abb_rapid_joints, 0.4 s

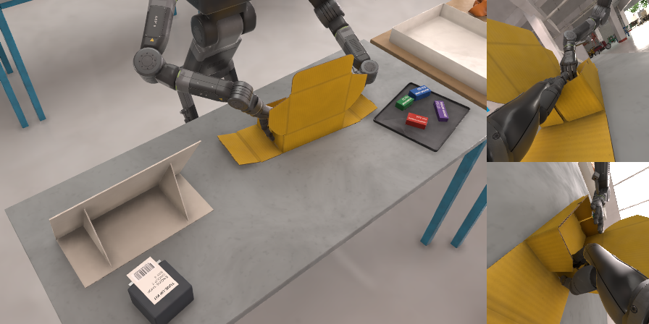R joints 41 39 -62 88 75 -45 -65, 485 -125 28, 38 0 -93, 0 100 0, 1, tips 16 37 124, 21 54 126, 5 52 125, -12 50 121, -27 49 108. L joints 32 26 -37 54 119 -69 -95, 470 118 15, 0 -60 -80, -19 79 -59, 28, tips 56 -104 75, 26 -141 101, 4 -153 102, -18 -145 97, -40 -124 84. Torso joints 393. Base. Camera 1361 -866 1117, -56 39 -73, 56 83 1
T_ROB_R: MoveAbsJ [41.5,39.2,-61.7,88.3,75.2,-44.8,-65.3], vmax, fine, tool0;
T_ROB_R: g_MoveTo 1.2;
T_ROB_R: Set_thumb [15.7,36.9,123.6];
T_ROB_R: Set_index [21.1,54.3,125.6];
T_ROB_R: Set_middle [5.0,52.0,125.4];
T_ROB_R: Set_ring [-12.5,50.2,120.7];
T_ROB_R: Set_little [-27.1,48.7,108.3];
T_ROB_L: MoveAbsJ [32.3,26.5,-37.3,53.6,118.9,-69.5,-95.5], vmax, fine, tool0;
T_ROB_L: g_MoveTo 28.5;
T_ROB_L: Set_thumb [56.2,-103.5,74.8];
T_ROB_L: Set_index [26.5,-140.5,100.7];
T_ROB_L: Set_middle [4.5,-153.5,101.9];
T_ROB_L: Set_ring [-17.6,-145.0,97.2];
T_ROB_L: Set_little [-40.1,-123.8,84.3];
Set_torso [393.3];
Set_base [0.0,0.0,0.0];

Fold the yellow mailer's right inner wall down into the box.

T_ROB_R: MoveAbsJ [41.6,39.0,-61.7,87.9,75.3,-44.9,-65.5], vmax, fine, tool0;
T_ROB_R: g_MoveTo 31.7;
T_ROB_R: Set_thumb [15.5,20.6,124.0];
T_ROB_R: Set_index [21.1,71.4,125.3];
T_ROB_R: Set_middle [4.7,69.7,125.0];
T_ROB_R: Set_ring [-12.5,68.4,121.0];
T_ROB_R: Set_little [-27.8,70.7,109.5];
T_ROB_L: MoveAbsJ [32.0,25.9,-37.5,51.9,118.8,-69.8,-96.3], vmax, fine, tool0;
T_ROB_L: g_MoveTo 30.7;
T_ROB_L: Set_thumb [60.2,-101.5,75.9];
T_ROB_L: Set_index [26.6,-143.1,97.2];
T_ROB_L: Set_middle [4.4,-153.4,101.4];
T_ROB_L: Set_ring [-17.3,-144.3,97.7];
T_ROB_L: Set_little [-42.8,-125.8,78.9];
Set_base [0.0,-0.2,0.0];
